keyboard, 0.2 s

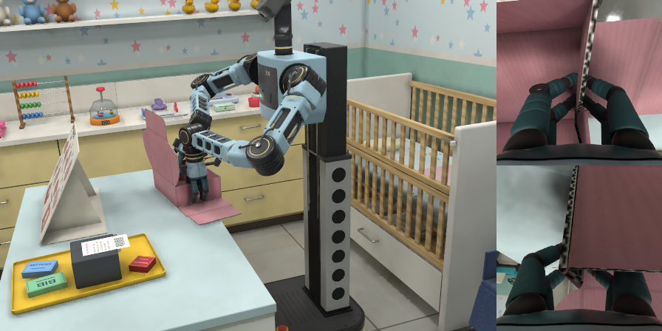R -316 619 1776, -52 82 -23, 47 5 -88, 7, tips 19 -11 126, 19 12 126, -19 13 128, -19 -12 128. L -204 644 1577, 0 100 -1, 40 -1 -92, 0, tips 18 5 130, 19 -7 130, -19 -6 130, -19 6 130. Base. Camera 1481, -2 32 95, 100 5 0

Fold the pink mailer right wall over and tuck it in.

R> x7 thumb 0 1 0 ring 0 1 0
